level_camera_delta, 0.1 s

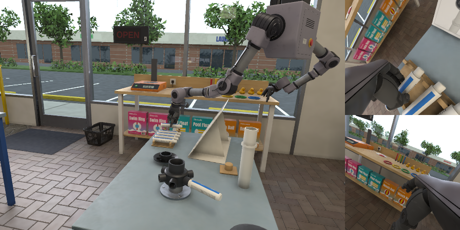R 801 284 1839, -26 93 28, 9 -26 96, 96, tips 15 -12 123, 26 105 124, 5 106 125, -16 106 122, -40 102 103. L 11 427 1401, -35 89 -31, -20 -39 -90, 20, tips 15 -29 124, 22 -64 125, 5 -65 125, -11 -40 60, -27 -38 54. Base. Camera 497, 1 25 97, 100 -4 0

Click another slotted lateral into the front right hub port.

R499500500 L471476481498508497485t504471488i499515495m500514493r500499497l500499498 B500500500
